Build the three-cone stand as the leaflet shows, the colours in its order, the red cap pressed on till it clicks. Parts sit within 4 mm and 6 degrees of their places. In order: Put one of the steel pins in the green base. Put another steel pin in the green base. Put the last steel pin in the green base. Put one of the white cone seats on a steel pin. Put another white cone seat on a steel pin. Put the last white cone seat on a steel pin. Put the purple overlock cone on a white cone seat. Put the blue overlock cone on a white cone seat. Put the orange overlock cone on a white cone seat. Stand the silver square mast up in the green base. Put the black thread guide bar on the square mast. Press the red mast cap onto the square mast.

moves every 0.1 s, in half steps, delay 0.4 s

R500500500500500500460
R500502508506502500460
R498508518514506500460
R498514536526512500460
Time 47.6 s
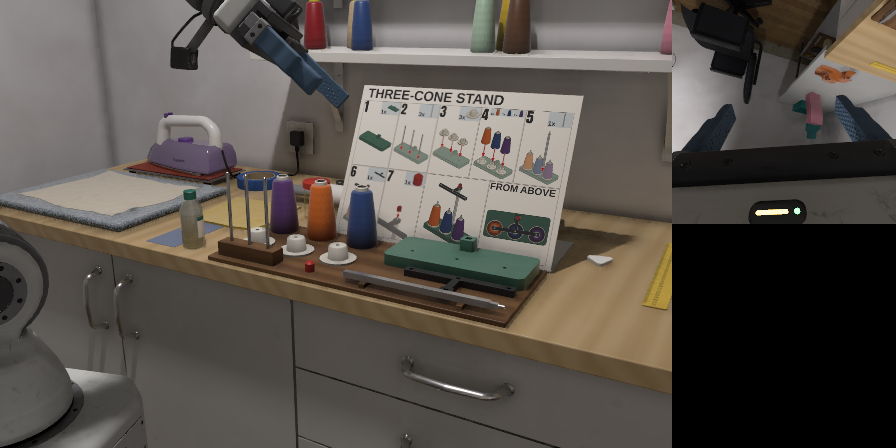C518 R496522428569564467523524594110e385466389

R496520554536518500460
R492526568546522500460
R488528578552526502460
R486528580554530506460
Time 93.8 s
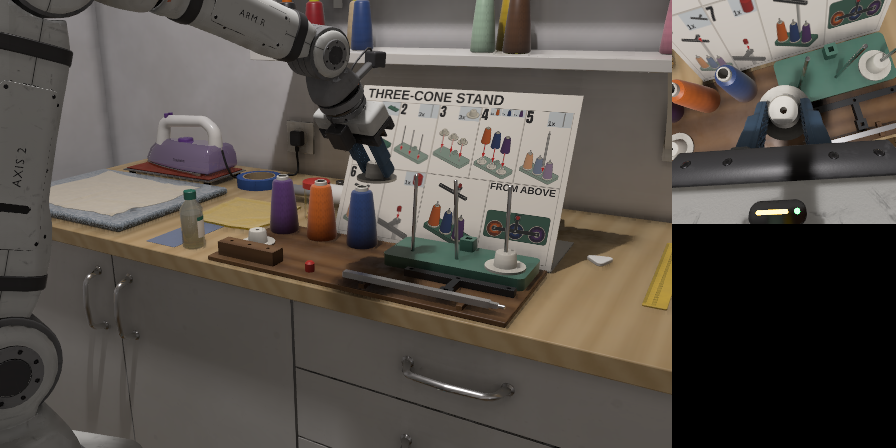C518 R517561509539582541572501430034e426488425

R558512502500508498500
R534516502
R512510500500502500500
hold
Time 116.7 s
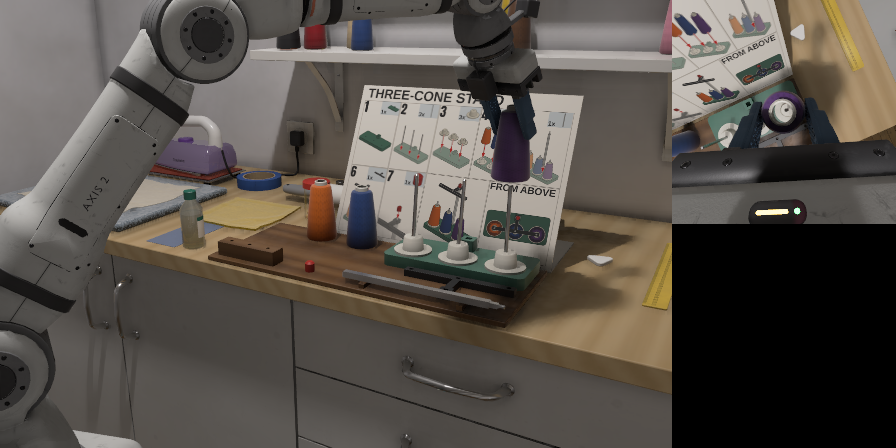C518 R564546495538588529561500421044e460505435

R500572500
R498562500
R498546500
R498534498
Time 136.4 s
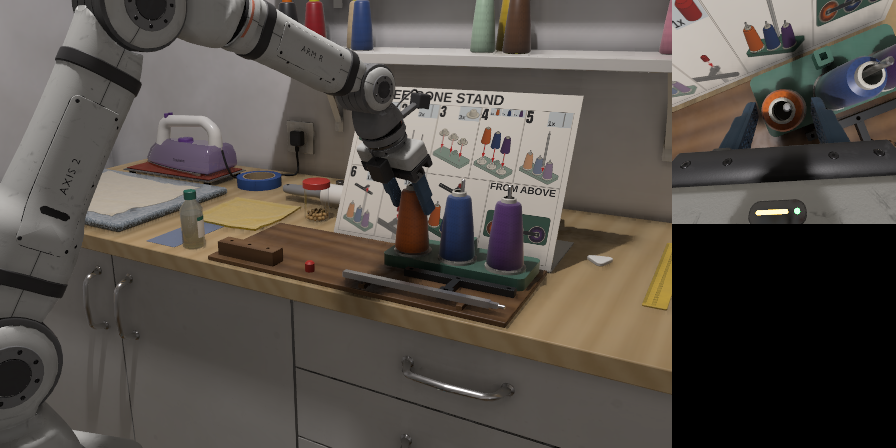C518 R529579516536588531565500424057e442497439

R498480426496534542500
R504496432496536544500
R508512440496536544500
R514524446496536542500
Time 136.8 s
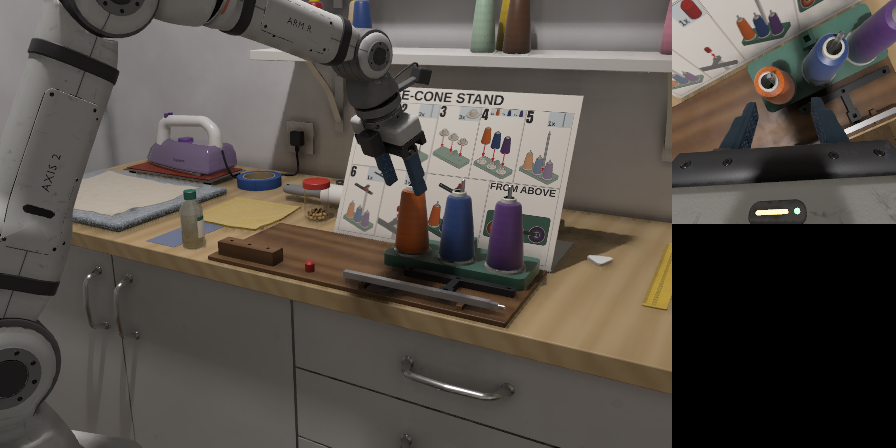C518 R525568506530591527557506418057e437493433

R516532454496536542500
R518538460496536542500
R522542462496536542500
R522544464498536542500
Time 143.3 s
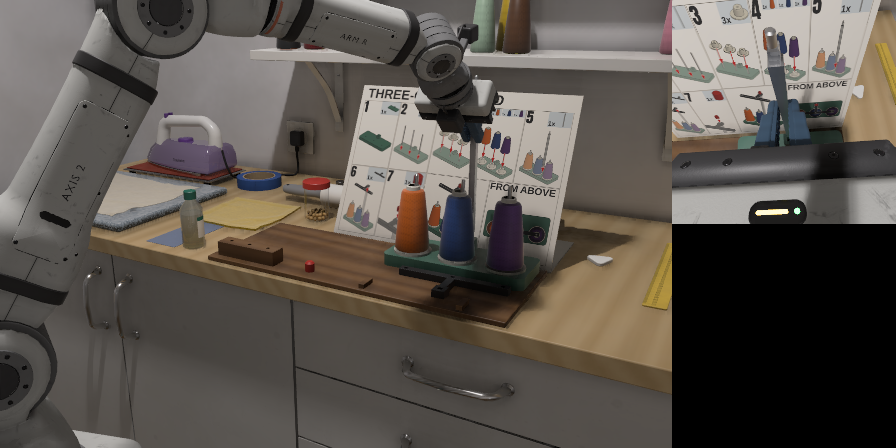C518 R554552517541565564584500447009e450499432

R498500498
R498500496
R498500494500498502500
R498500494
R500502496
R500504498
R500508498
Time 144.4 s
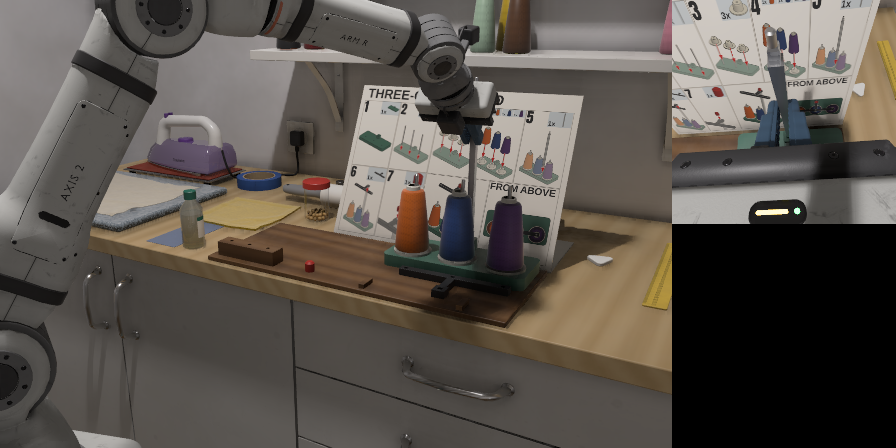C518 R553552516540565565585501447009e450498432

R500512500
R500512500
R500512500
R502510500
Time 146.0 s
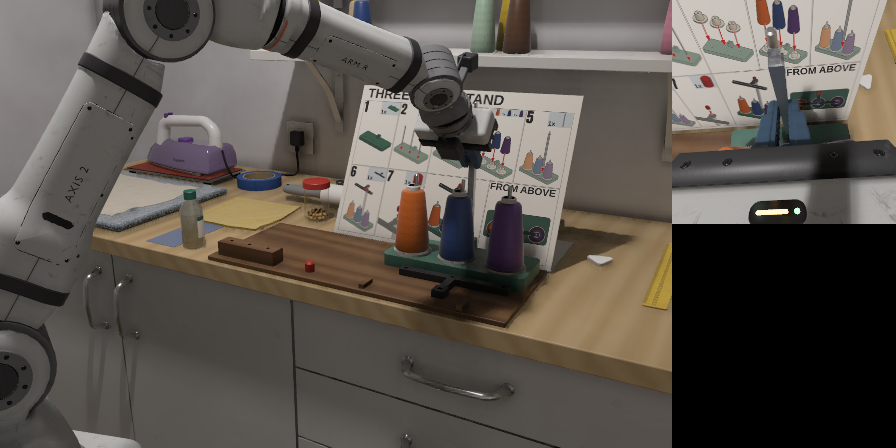C518 R553562516540565565585501447009e452499433

hold
R500500500500500500500
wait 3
R500502500500500500516
R502504502
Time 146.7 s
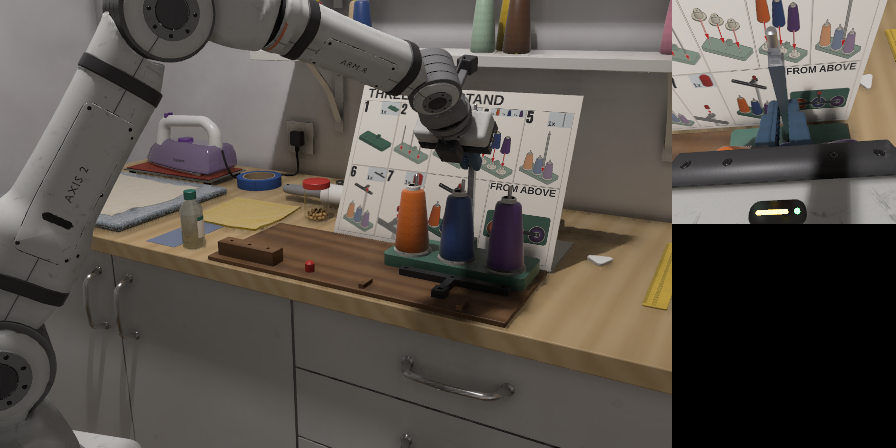C518 R553563515540565565585501447009e452500433

R502504502
hold
R496496496
R490484486
R484476472496500502511
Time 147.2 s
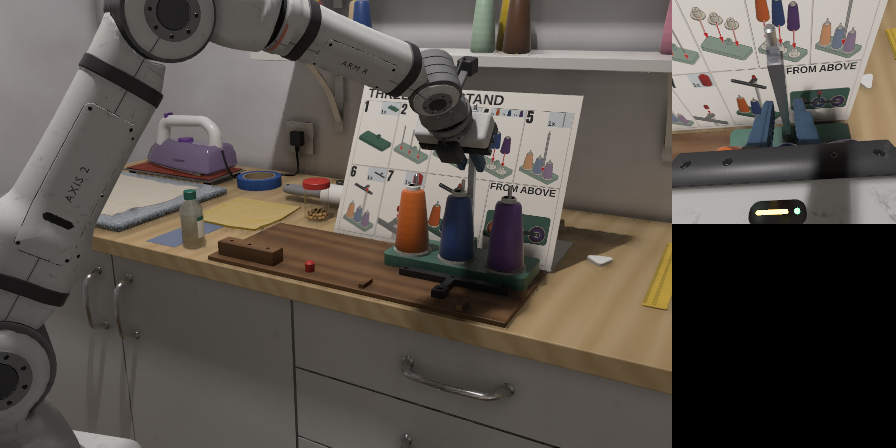C518 R553563516540565565585501447024e452500433

R476476456488500508500
R472486446478500514500
R476506446466500520500
R480528448458500526500
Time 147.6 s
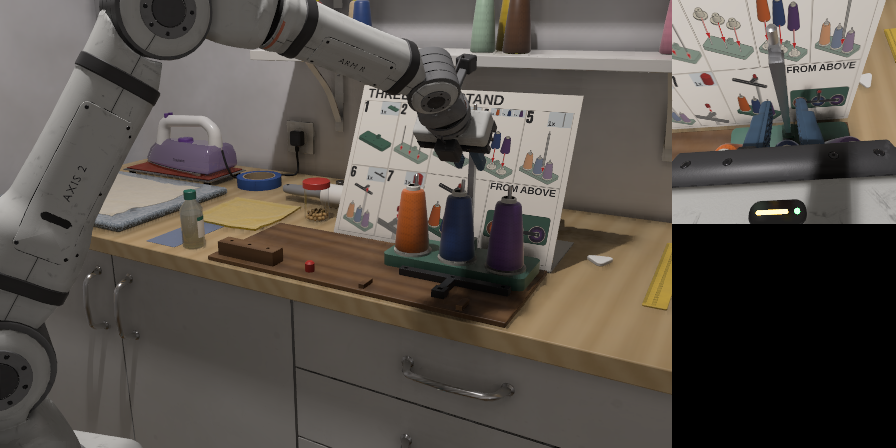C518 R552562514540565565585501447025e451499432

R484546450456500528500
R484554450454502528500
R482562448454502528500
R482570450454500528500
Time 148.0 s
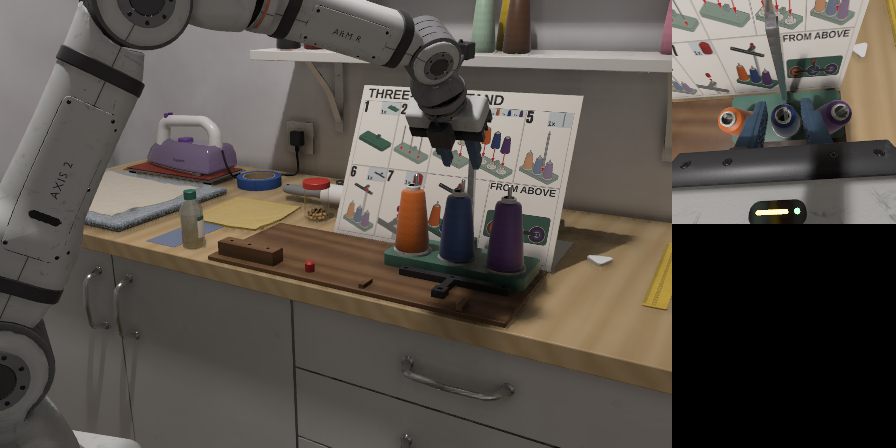C518 R547560503532579552585500447036e447496429

R482578450456500528500
R482578452458500526500
R484574458460500524500
R486562466466500520500
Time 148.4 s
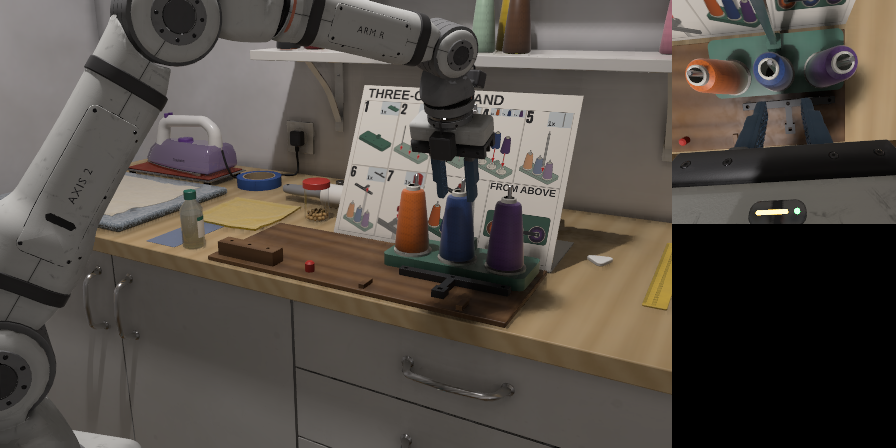C518 R543572493514596523585500447036e453501433

R490546476476500514500
R494528482486500508500
R496512490494500504500
R498504498498500502500
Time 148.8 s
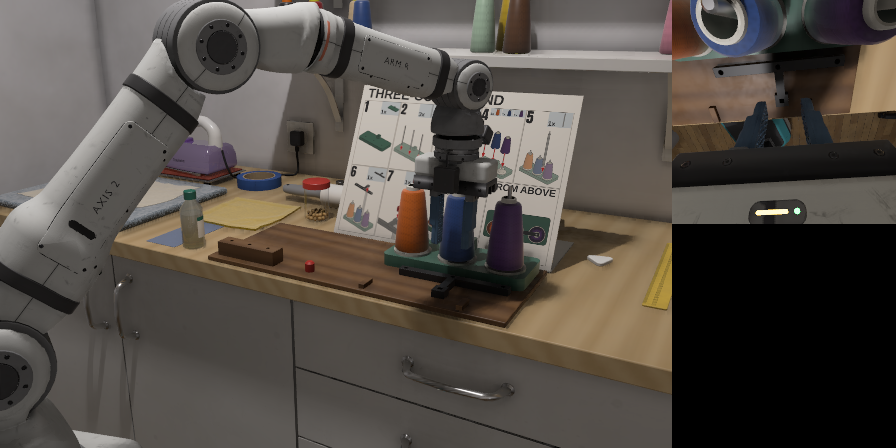C518 R540587483496600494585500447036e462508439

R500500500
hold
R498504500
R494516500
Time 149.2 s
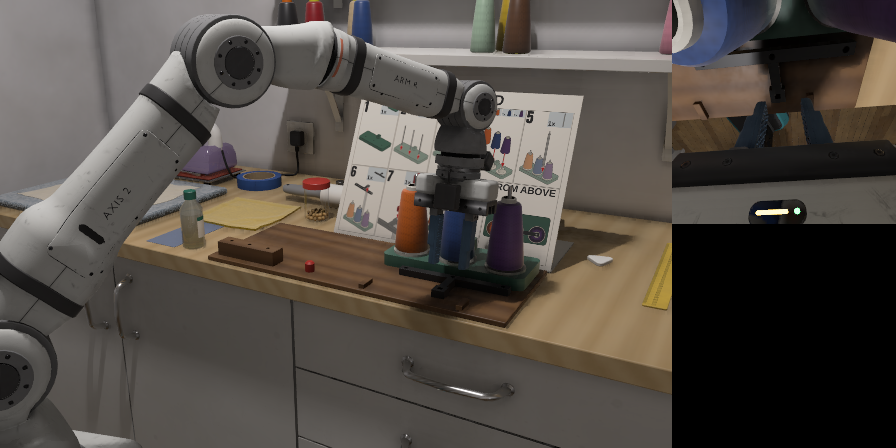C518 R538592480491599485585500447036e466513442

R490528500500498500500
R490540498
R490542498
R492536498
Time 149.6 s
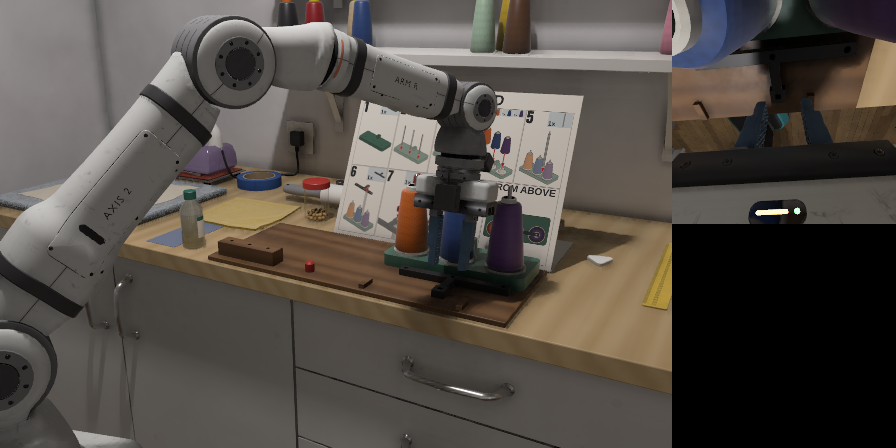C518 R538593480491598485585500447036e466513442

R496524498
R498512498
R500504498
hold
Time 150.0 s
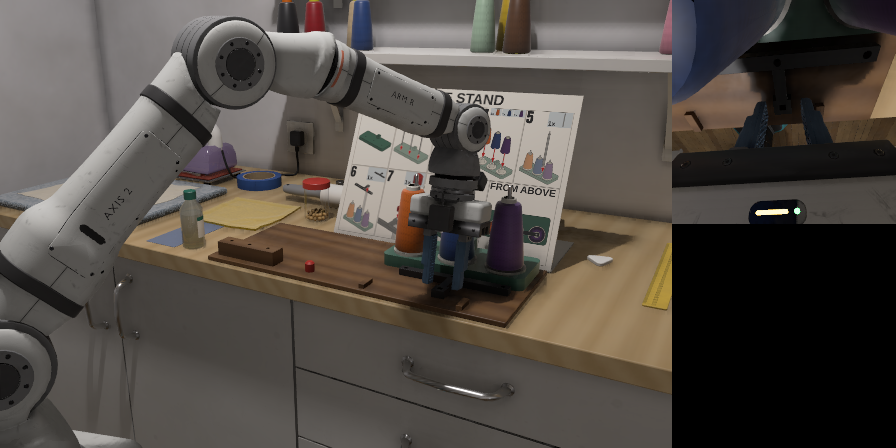C518 R536601480491598485585500447036e466513443

R500498500500500500464
hold
hold
hold
hold
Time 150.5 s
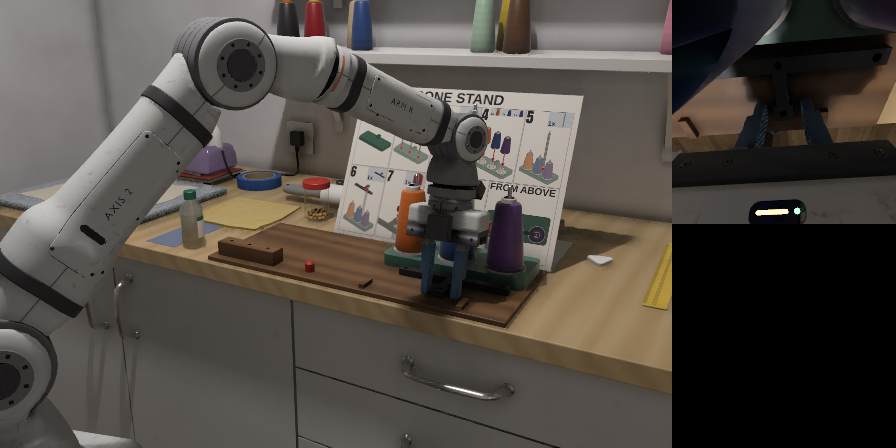C518 R536604480491598485585500447036e466513443

hold
hold
hold
R500498500
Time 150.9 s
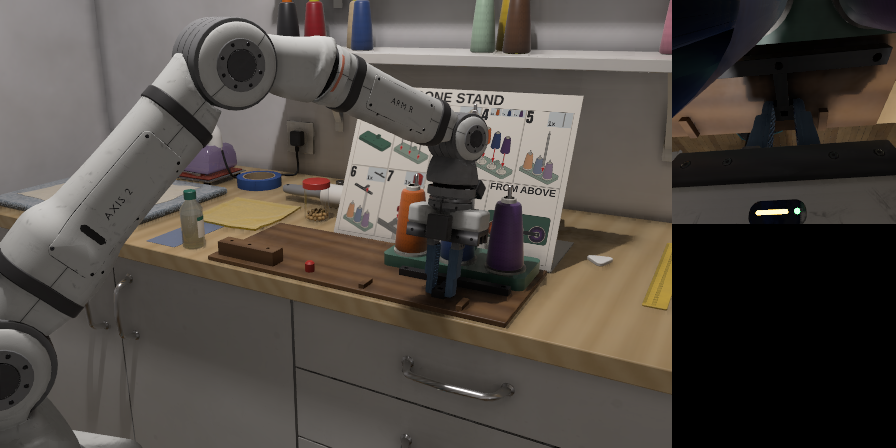C518 R536603480491598485585500447019e466513443

R500490500e500490500
R500478500e500476500
R500464498e500462500
R500454498e498456500
R500442500e496452498
R500446500e498454500
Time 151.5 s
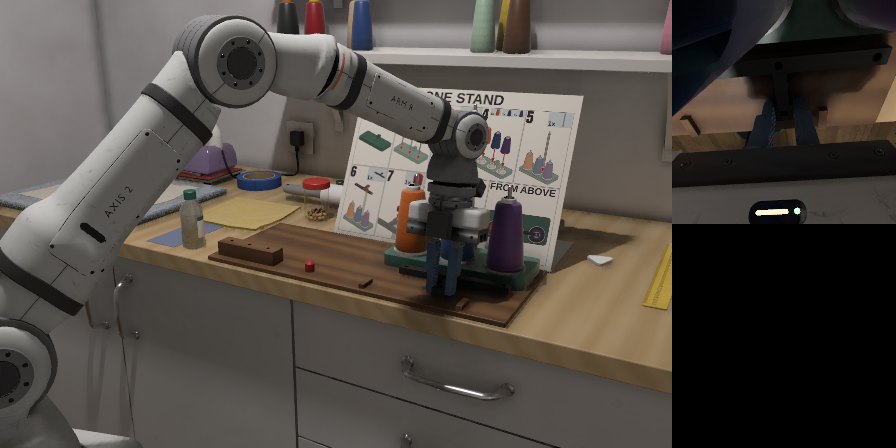C518 R536602480491598485585500447019e466513443

R500452500e498456500
R500460500e500458500
R500460500e500458500
R500458500e500458500
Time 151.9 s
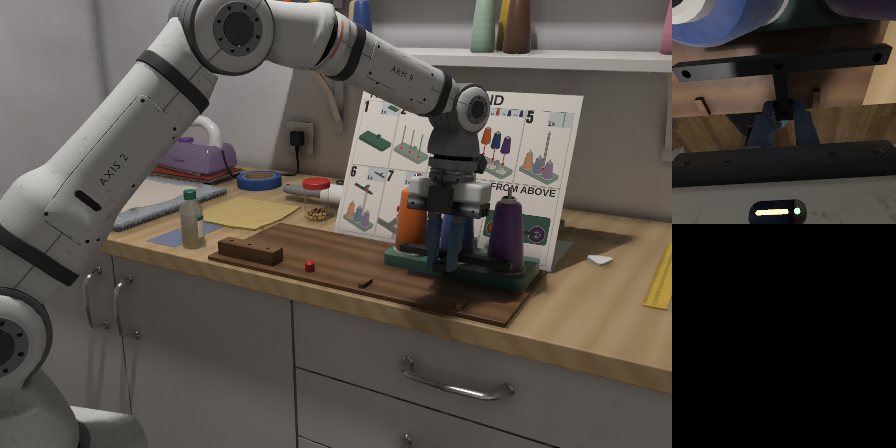C518 R536592480491598485585500447019e466504443

R500458500e500458500
R500456500e500456500
R500456500e500456500
R500456500e500456500
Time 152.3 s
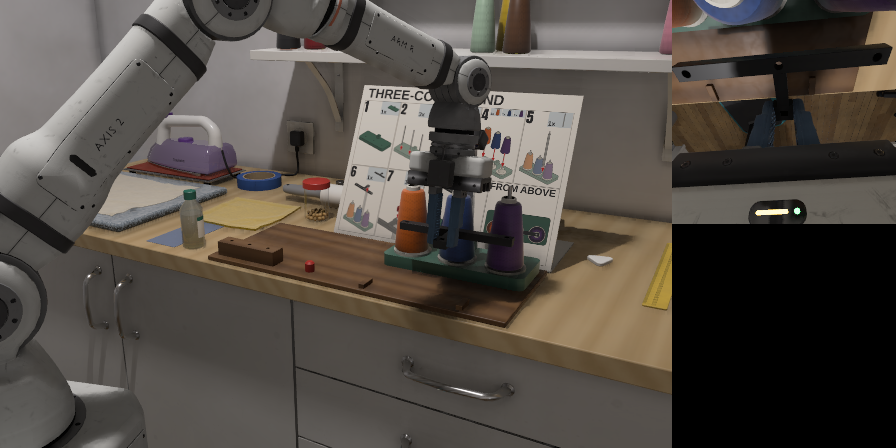C518 R536583480491598485585500447019e466495443

R500458500e500456500
R500460500e500456500
R500470500e502460502
R500482500e502476502
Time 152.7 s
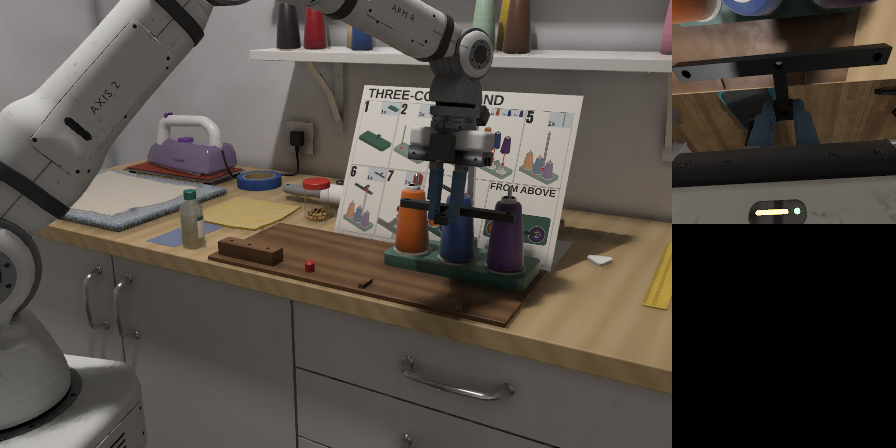C518 R536574480491598485585500447019e466486443

hold
hold
hold
hold
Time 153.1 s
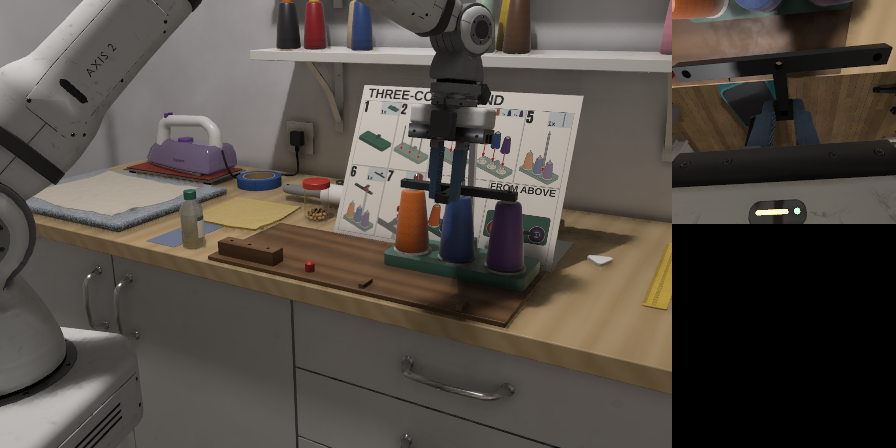C518 R536566480491598485585500447019e466477443

hold
R500494500500510500500
R500488500500524500500
R500480502500542500500
R500474506500556500500
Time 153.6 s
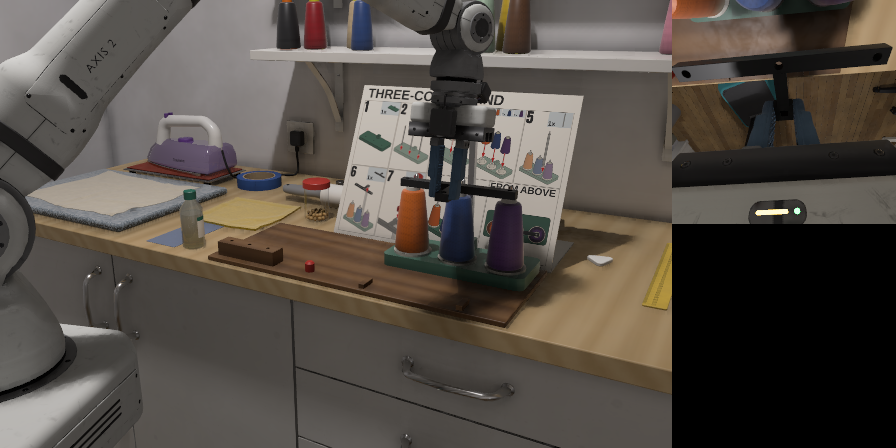C518 R536566480491598485585500447019e466476443

R500468510500568500500
R502466512500574500500
R506464516500576500500
R506464520500576500500
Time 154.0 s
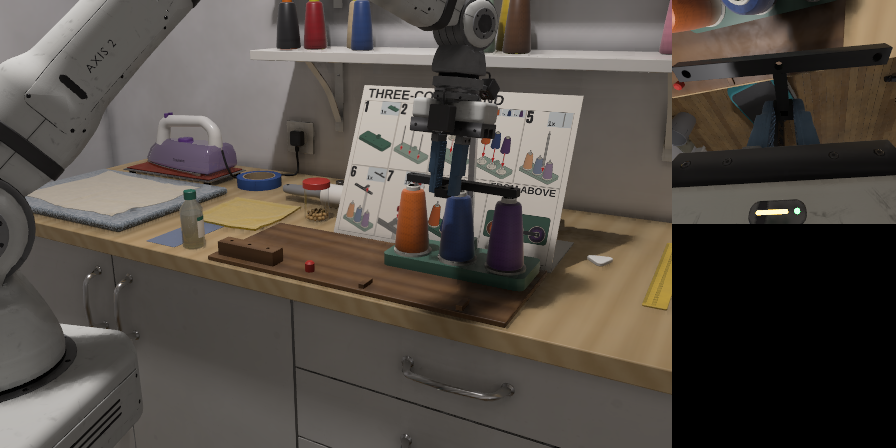C518 R536564480488598487575500434019e467476443

R508464526502576500500
R512462528502576500500
R514460532500576502500
R516460534500578502500
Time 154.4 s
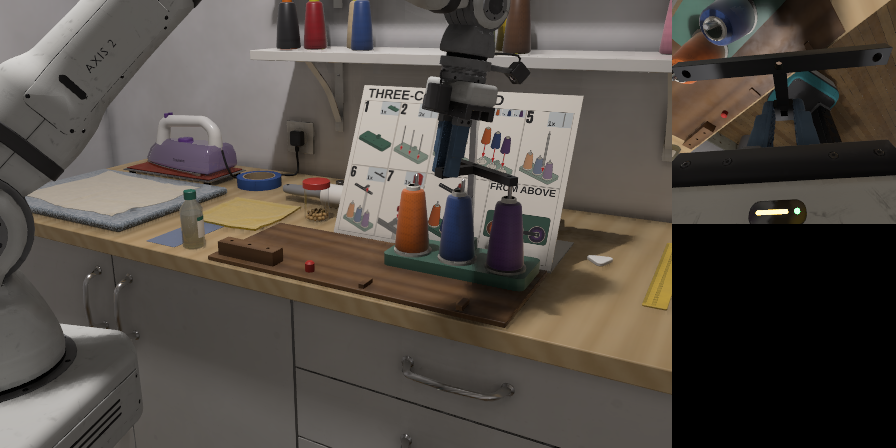C518 R536557483484598494532499405019e467476441

R518460540500578500500
R520460542500576500500
R522460544500576500500
R522462544500576500500
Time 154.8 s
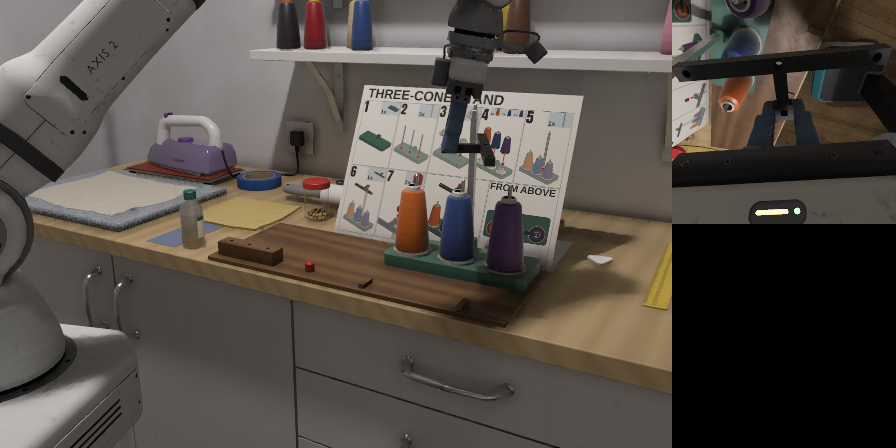C518 R539549489483598503477499403019e468477441

R520466542500576500500
R520470540500578498500
R522474540500578498500
R522478538500578500500
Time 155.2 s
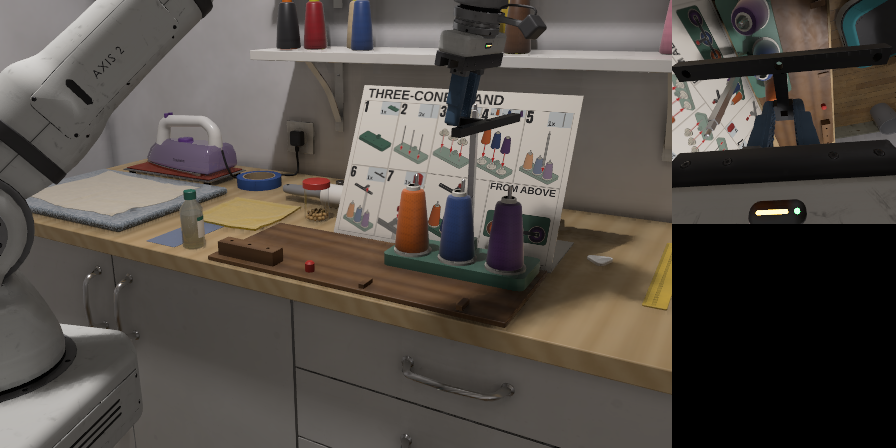C518 R543541497487598512429499430019e470479443

R522486538500576500500
R522492536500576500500
R518498530500570500500
R514500526502562498500
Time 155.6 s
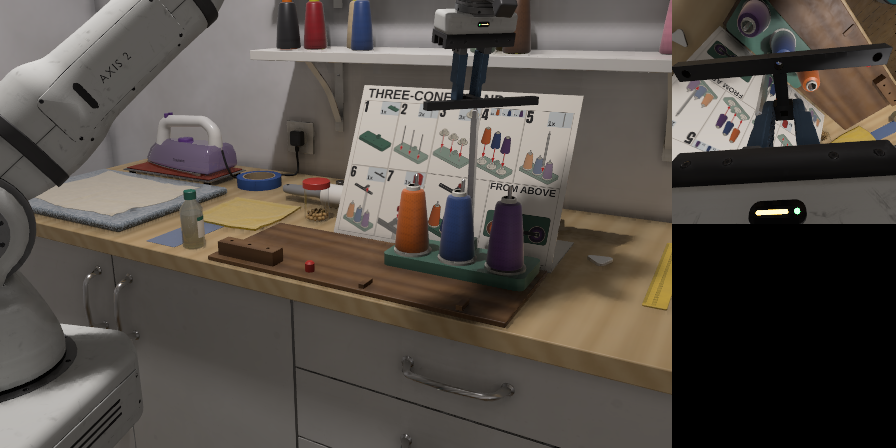C518 R548534506496599516402500479019e471482447

R512510518500544498500
R506514510500526500500
R504514504
hold
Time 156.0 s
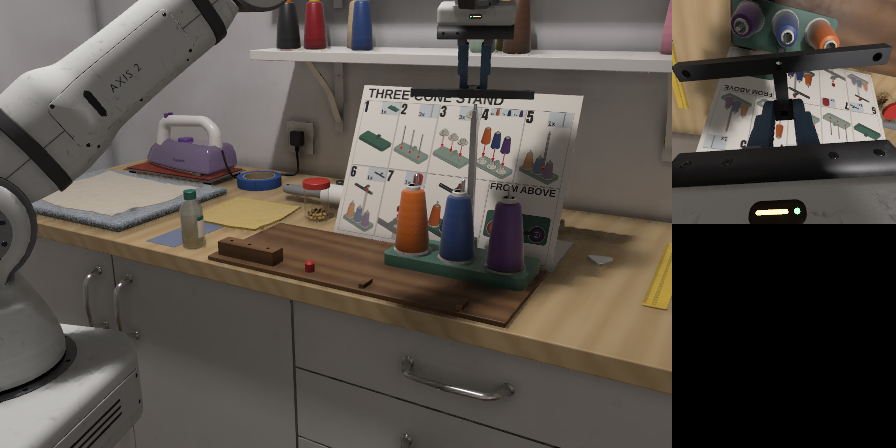C518 R552533514505599516405500532019e473488452

hold
R498498500
hold
R498500500500502498500
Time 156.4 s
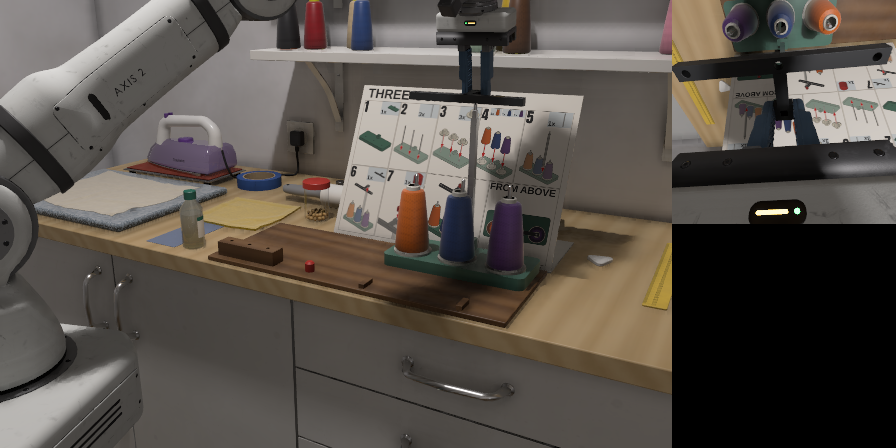C518 R554535516509599514415500552019e473490454

R498502498498504498500
R498504498
R500508500500502500500
R502510500
R500508498
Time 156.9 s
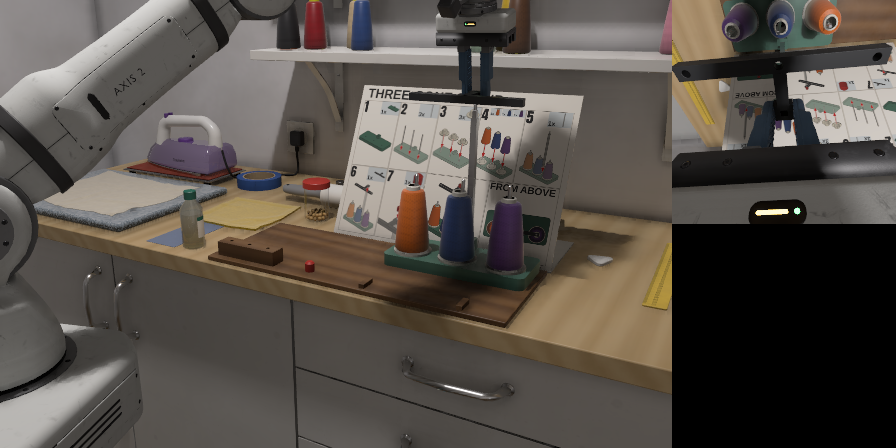C518 R554535516509598515415500553019e473489454

R500508498
R500510500
R500510500
R500510500
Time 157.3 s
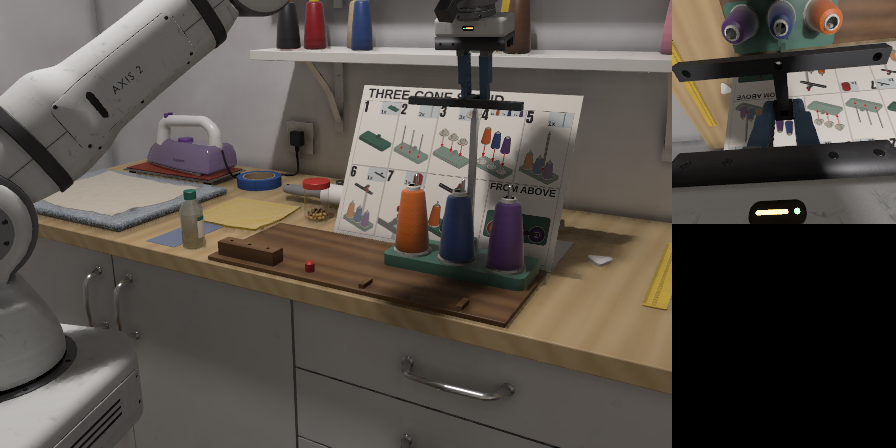C518 R554537516510599514416501554019e472489454

R500508500
R500508500
R500510500
R498510500
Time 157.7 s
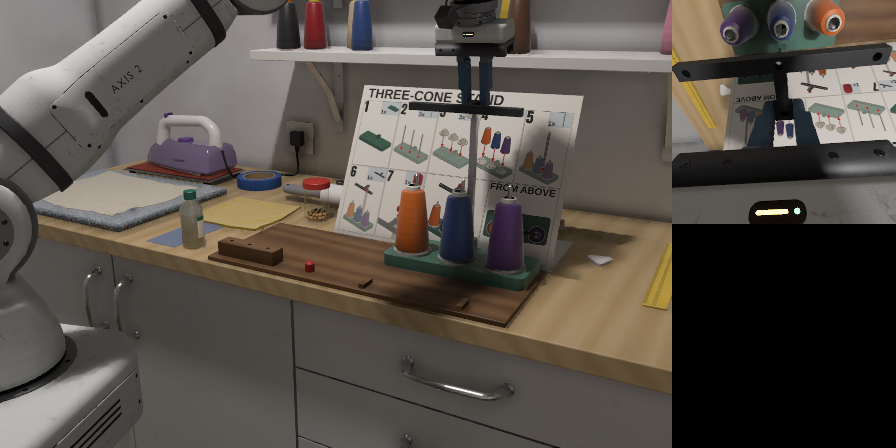C518 R554539516510599514416501554019e472488454

R498510500
R500508500
hold
hold
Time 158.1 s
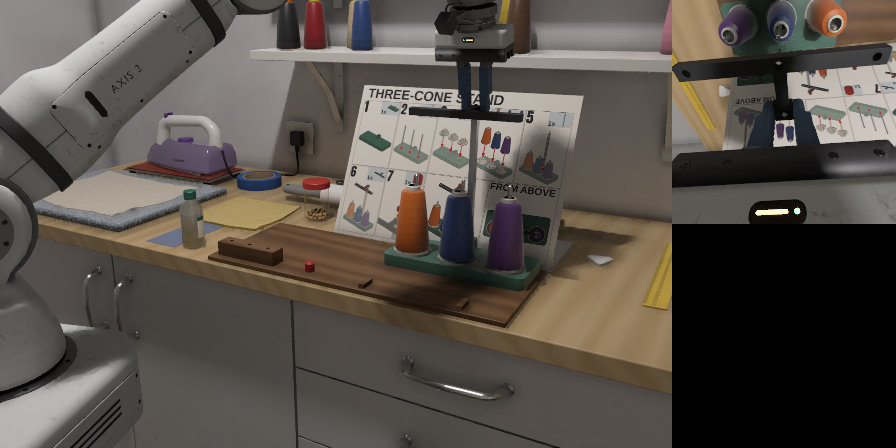C518 R554541516510599514416501554019e472488454

R500502498500500500514
hold
R500502500
hold
hold
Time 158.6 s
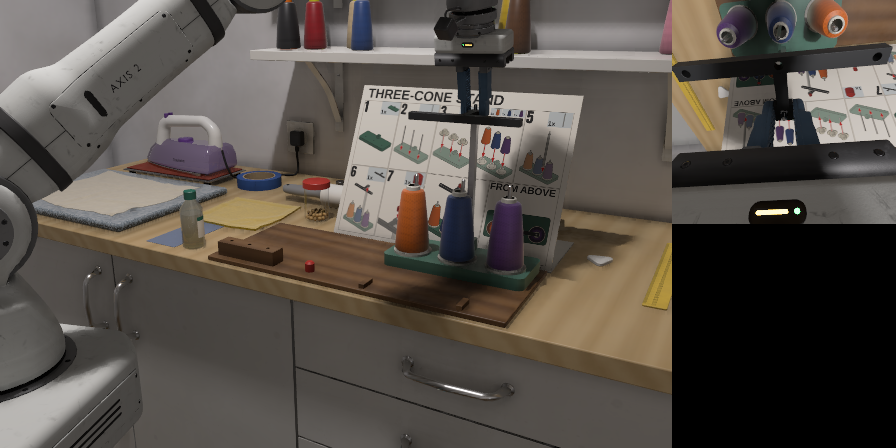C518 R553543516510598514416501554019e472488453

hold
R498496498
R496482496
R490462490500496498500
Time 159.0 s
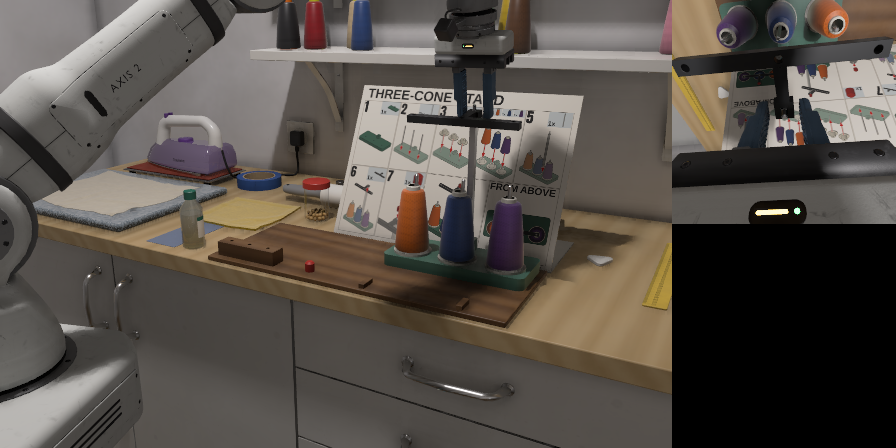C518 R554543516510598514416501554033e472488453

R474446476498484496500
R454440462496468494500
R434458456492450490500
R426484458490434486500
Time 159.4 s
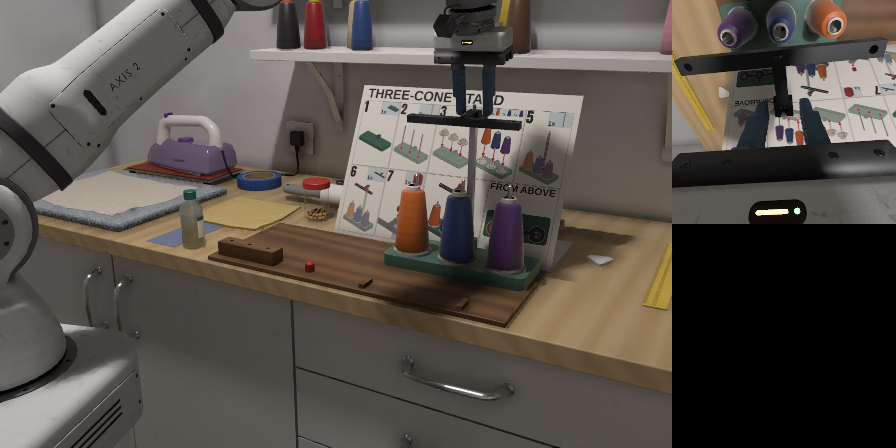C518 R553541516510598514416501554033e471487453

R426512470488424484500
R430528478486422484500
R434542484486422486500
R436548488488422486500
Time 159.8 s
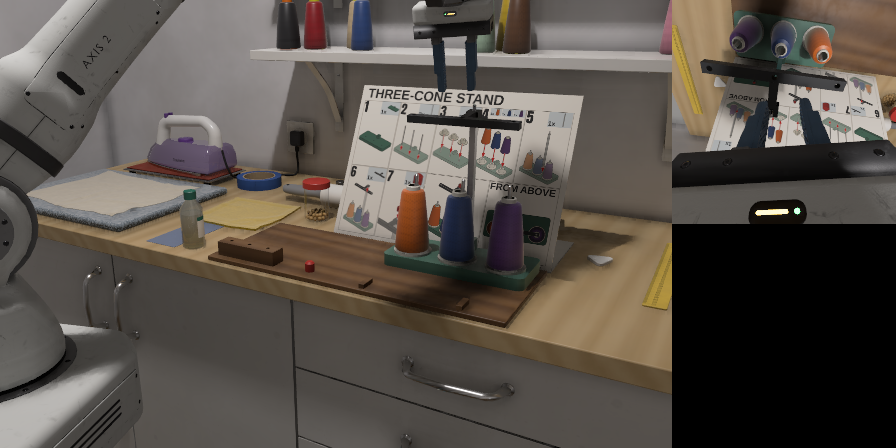C518 R545531509512598514406506535033e462474447

R438550490488422486500
R438550490488422484500
R438552492488422484500
R438554492488422484500
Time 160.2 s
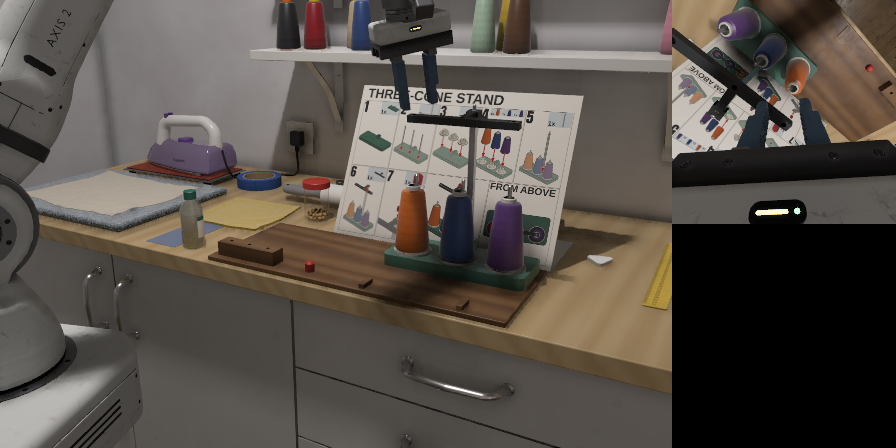C518 R528538504516598512406519471033e448462440

R438554492488422486500
R438552492488422486500
R438552492488422484500
R438554494488422484500
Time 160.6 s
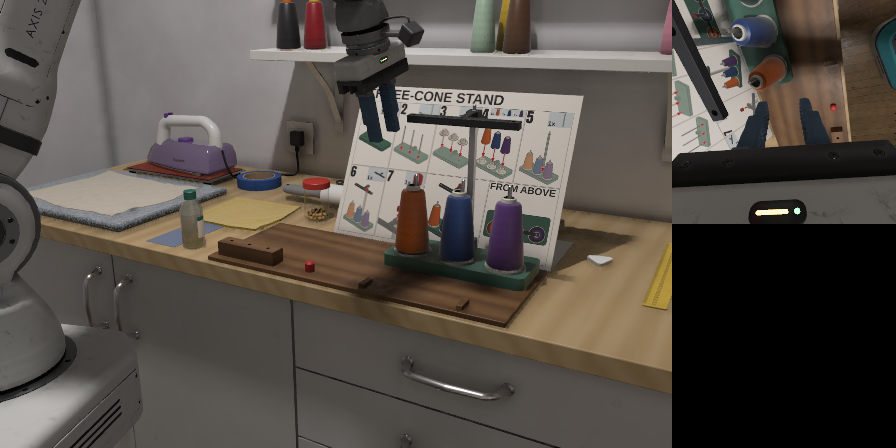C518 R515549502520597514440524424033e439457436

R440562498488422486500
R444570502488422486500
R448582508488422484500
R452590514488424484500
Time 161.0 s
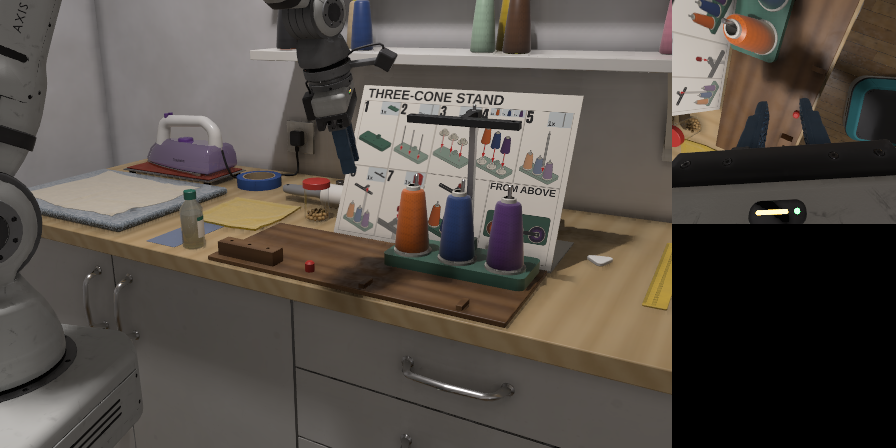C518 R501560500522596518493520402033e433455433

R462592520490434488500
R474586524492446490500
R486566520494464492500
R492542514496478496500
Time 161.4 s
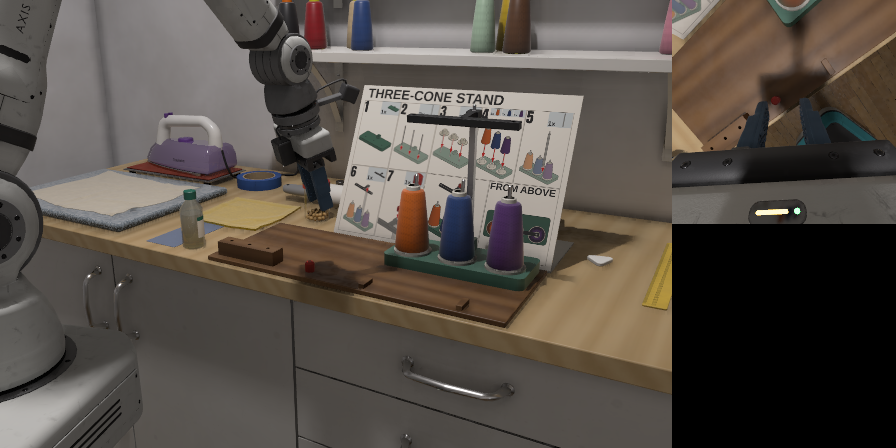C518 R491573501521595521543510410033e432455436

R496520508
R500506502
R500500500500500500500
hold
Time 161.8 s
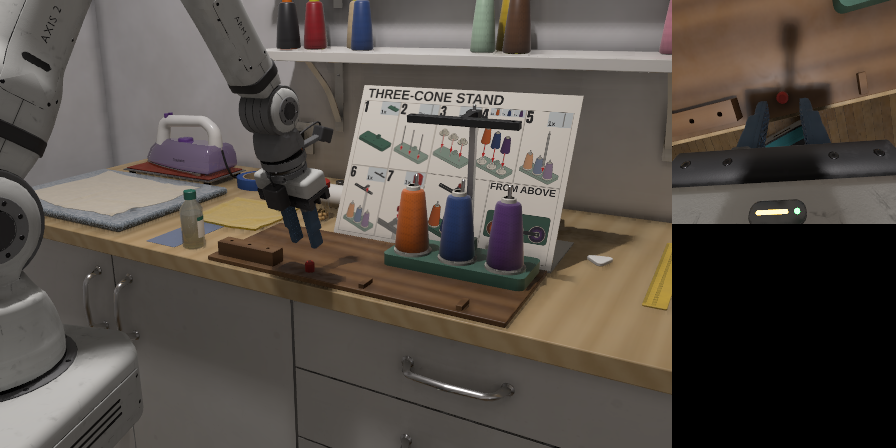C518 R485592505520595523576500435033e437461446

hold
R502510502
R506520504
R508532508
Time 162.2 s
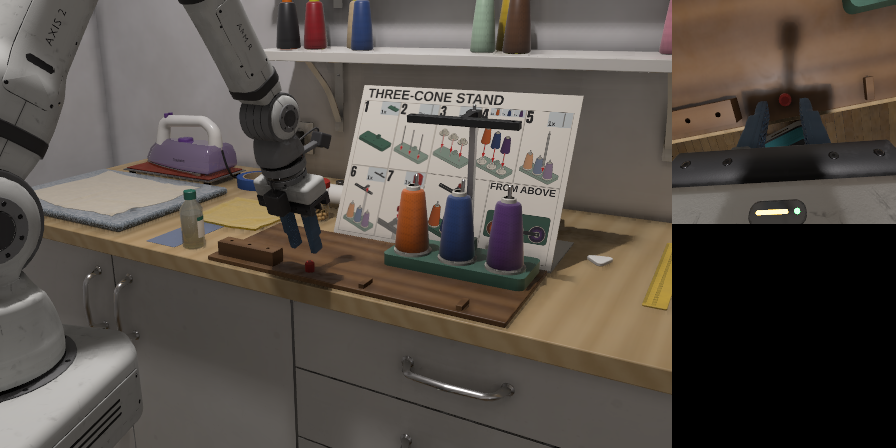C518 R484593506519595523578500437033e439462448

R510536508502498500500
R508532508
R506524506
hold
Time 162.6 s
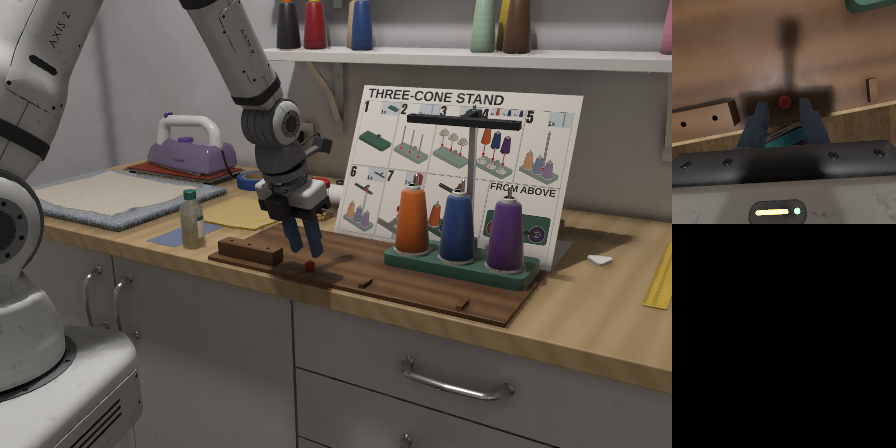C518 R485596506519595523578500437033e440463450

R500504500
hold
R500500498500500500467
hold
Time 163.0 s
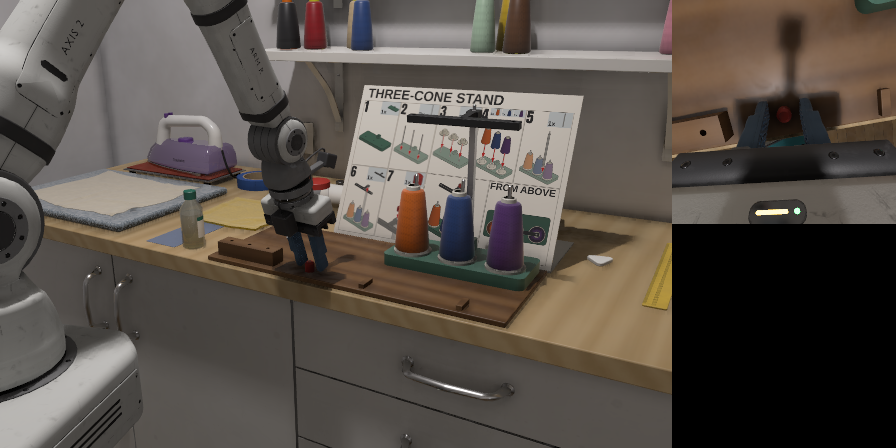C518 R487602508519595524578500438033e444467454

hold
hold
hold
hold
hold
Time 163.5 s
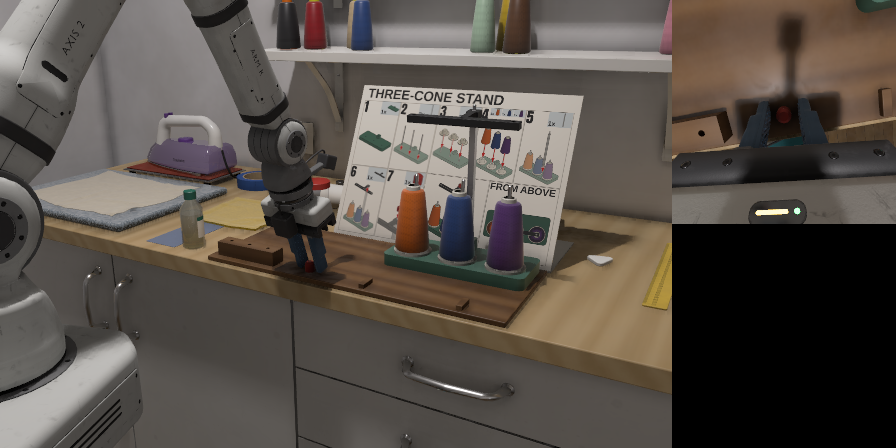C518 R487602508519595524578500438025e444468454

hold
R500490500
R502474500
R512452500500502500500
R528432498500504500500
R542418496500506500500
